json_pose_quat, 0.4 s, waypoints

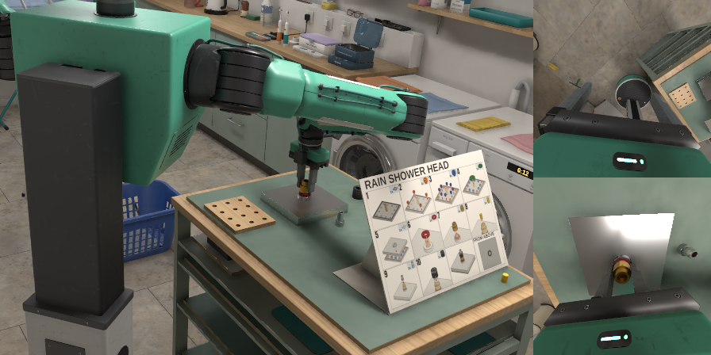R 574 -312 79, 0 0 -100, -53 -85 0, 31. L 610 294 405, 0 0 -100, 0 -100 0, 110. Base. Camera -1070 -595 837, 89 22 -41, 27 -96 7
{"right": {"position": [0.574, -0.312, 0.079], "rotation": [0.000, 0.962, -0.274, 0.002], "gripper": 0.031}, "left": {"position": [0.610, 0.294, 0.405], "rotation": [0.000, 1.000, 0.001, -0.001], "gripper": 0.110}, "base": [0.000, 0.000, 0.000]}

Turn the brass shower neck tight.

{"right": {"position": [0.573, -0.311, 0.079], "rotation": [-0.003, 0.745, -0.667, -0.001], "gripper": 0.024}, "left": {"position": [0.610, 0.294, 0.406]}}
